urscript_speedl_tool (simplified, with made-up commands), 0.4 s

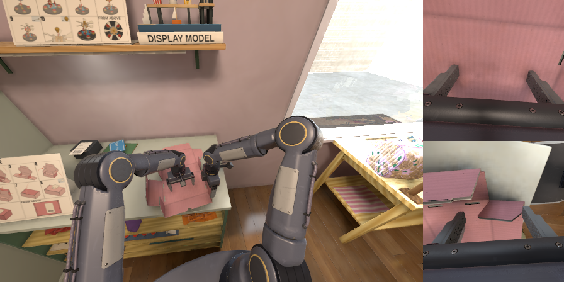R -12 638 401, -10 99 -4, 33 0 -94, 92. L -162 693 439, 0 100 1, -95 0 -32, 110. Base. Head -18 40. Camera 708, 0 64 77, 100 0 0

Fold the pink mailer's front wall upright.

right: speedl(in_tool([-0.004, -0.079, -0.037, -0.01, 0.00, 0.00]), a=5)
right: rq_move(90)
left: speedl(in_tool([0.002, 0.000, -0.001, 0.00, 0.00, 0.00]), a=5)
left: rq_move(0)
set_base([0.000, 0.000, 0.000])
set_head([0.00, 0.00])
